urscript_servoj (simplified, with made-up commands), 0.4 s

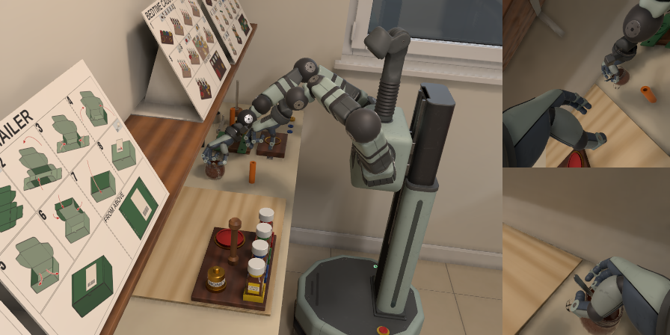R joints 124 0 45 81 13 -2 15, 604 115 68, -2 60 -80, 100 6 1, 12, tips 14 22 91, 14 57 92, 6 37 62, -8 34 55. L joints 161 41 59 118 72 -19 -18, 442 199 210, 0 0 -100, -100 1 0, 46, tips 13 -10 104, 20 -69 106, 5 -69 105, -9 -34 55. Torso joints 533. Base. Camera 330 1644 977, 8 -86 -51, -99 -13 6
right: servoj([2.1680, 0.0058, 0.7789, 1.4060, 0.2318, -0.0349, 0.2595])
right: rq_move(217)
right: set_thumb([0.014, 0.022, 0.091])
right: set_index([0.014, 0.057, 0.092])
right: set_middle([0.006, 0.037, 0.062])
right: set_ring([-0.008, 0.034, 0.055])
left: servoj([2.8126, 0.7230, 1.0334, 2.0529, 1.2579, -0.3280, -0.3167])
left: rq_move(108)
left: set_thumb([0.013, -0.010, 0.104])
left: set_index([0.020, -0.069, 0.106])
left: set_middle([0.005, -0.069, 0.105])
left: set_ring([-0.009, -0.034, 0.055])
set_torso([0.533])
set_base([0.000, 0.000, 0.0000])

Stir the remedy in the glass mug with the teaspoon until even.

right: rq_move(240)
right: set_thumb([0.014, 0.027, 0.091])
right: set_index([0.014, 0.052, 0.092])
right: set_middle([0.006, 0.037, 0.063])
left: rq_move(107)
left: set_thumb([0.013, -0.010, 0.105])
set_base([0.000, 0.000, 0.0001])
